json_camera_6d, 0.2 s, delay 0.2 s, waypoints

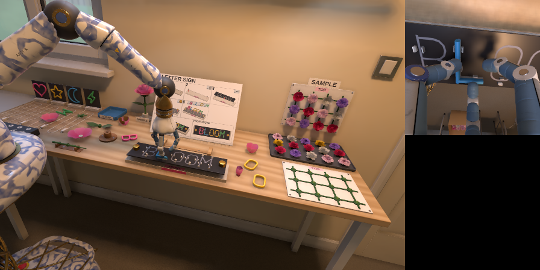R -150 58 875, -8 87 48, 80 35 -49, 35, tips 0 -26 146, 21 12 146, -23 14 145. Base. Camera 550, 8 -87 -48
{"arm": {"position": [-0.150, 0.058, 0.875], "rotation": [0.594, -0.344, 0.727, 0.800, 0.346, -0.490], "gripper": 0.035, "thumb": [0.000, -0.026, 0.146], "index": [0.021, 0.012, 0.146], "middle": [-0.023, 0.014, 0.145]}, "base": [0.000, 0.000, 0.000]}

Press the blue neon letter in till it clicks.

{"arm": {"position": [-0.150, 0.043, 0.869], "rotation": [0.590, -0.345, 0.730, 0.804, 0.338, -0.489], "gripper": 0.037, "thumb": [0.000, -0.027, 0.147], "index": [0.023, 0.013, 0.146], "middle": [-0.023, 0.013, 0.147]}, "base": [0.000, 0.000, 0.000]}
